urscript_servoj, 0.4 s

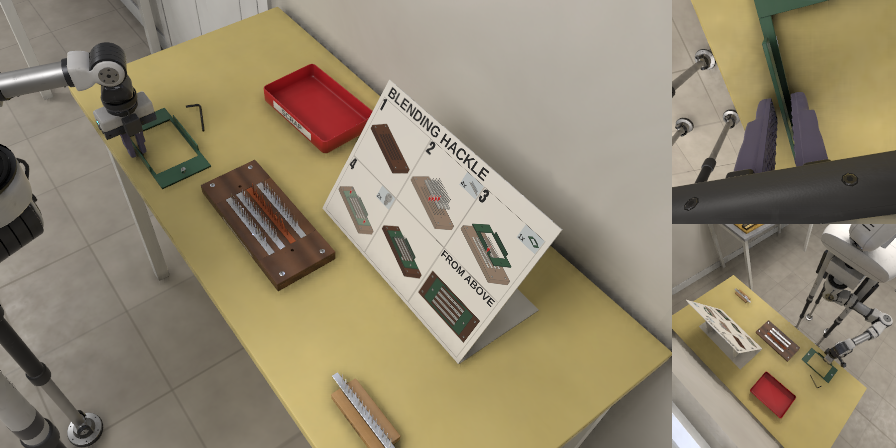R joints -104 87 87 126 91 94 -111, 532 257 20, 0 0 -100, 100 -1 0, 14. Torso joints 556. Base. Camera 298 -818 1008, 37 51 -78, 81 -58 0
servoj([-1.8210, 1.5213, 1.5248, 2.2025, 1.5879, 1.6358, -1.9432])
rq_move(223)
set_torso([0.556])
set_base([0.000, 0.000, 0.0000])

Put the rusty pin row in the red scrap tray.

servoj([-1.8103, 1.5546, 1.4751, 2.2000, 1.5336, 1.6641, -1.9539])
set_base([0.000, 0.000, 0.0002])
